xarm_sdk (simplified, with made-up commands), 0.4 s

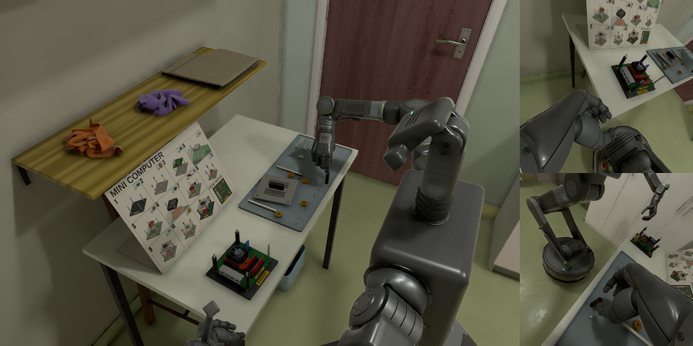R 376 -462 77, -13 -3 -99, -18 98 0, 11, tips 15 28 124, 15 65 125, 7 44 74, -10 40 66, -22 39 60. L 332 254 95, -42 -66 -63, -90 23 37, 20, tips 15 -29 124, 21 -64 125, 4 -64 125, -12 -65 122, -27 -67 109. Base. Camera 43 653 990, 37 -67 -64, -87 -49 0
right.set_servo_cartesian([376.1, -461.9, 77.4, -179.9, -7.8, -169.6])
right.set_gripper_position(101)
right.move_thumb(14.8, 28.0, 124.5)
right.move_index(15.4, 65.2, 125.1)
right.move_middle(6.6, 43.6, 74.1)
right.move_ring(-9.8, 40.3, 66.1)
right.move_little(-21.5, 39.1, 59.7)
left.set_servo_cartesian([331.9, 254.2, 95.4, 149.3, -43.3, -81.9])
left.set_gripper_position(174)
left.move_thumb(15.3, -29.3, 124.3)
left.move_index(20.9, -64.0, 125.1)
left.move_middle(4.1, -63.9, 125.5)
left.move_ring(-12.4, -64.8, 121.7)
left.move_little(-27.4, -66.9, 109.1)
base.move(0.0, 0.0, 0.0)

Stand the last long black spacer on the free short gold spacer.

right.set_servo_cartesian([376.8, -463.4, 63.2, -180.0, -7.8, -169.5])
right.set_gripper_position(103)
right.move_thumb(14.9, 28.0, 124.5)
right.move_index(14.5, 65.8, 125.0)
right.move_middle(6.5, 43.6, 74.1)
right.move_ring(-9.8, 40.4, 66.2)
right.move_little(-21.7, 39.1, 59.3)
left.set_servo_cartesian([331.7, 254.1, 95.5, 149.2, -43.3, -81.8])
left.set_gripper_position(173)
left.move_thumb(15.3, -29.5, 124.3)
left.move_index(20.9, -63.7, 125.6)
left.move_middle(4.1, -63.8, 125.5)
left.move_ring(-12.4, -65.3, 121.7)
left.move_little(-27.3, -66.7, 109.0)
base.move(0.1, 0.1, 0.0)
